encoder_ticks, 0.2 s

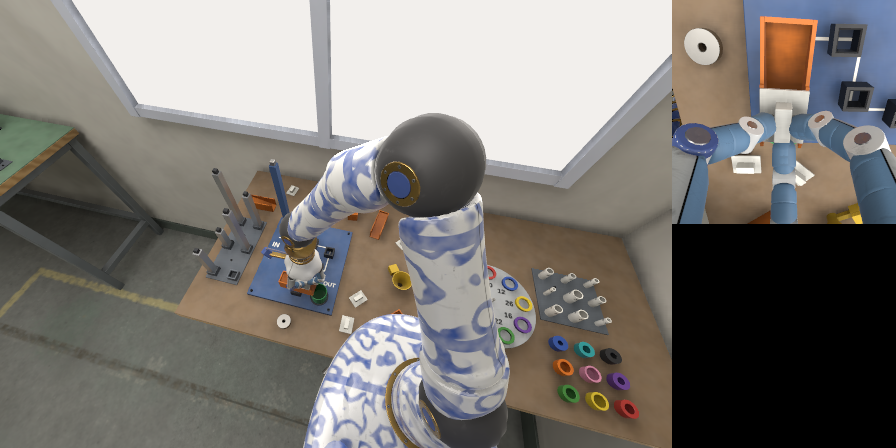R joints -36 30 22 123 -20 28 102, 274 318 121, -1 4 -100, 87 -49 -3, 11, tips 0 -15 146, 11 6 146, -11 6 145. Torso joints 581. Base. Camera 10 168 814, 55 13 -82, 24 -97 0
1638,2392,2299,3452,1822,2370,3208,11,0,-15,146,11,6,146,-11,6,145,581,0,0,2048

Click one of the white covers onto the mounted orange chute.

1636,2400,2294,3453,1818,2359,3210,0,0,-9,144,5,2,143,-6,3,142,581,0,0,2048
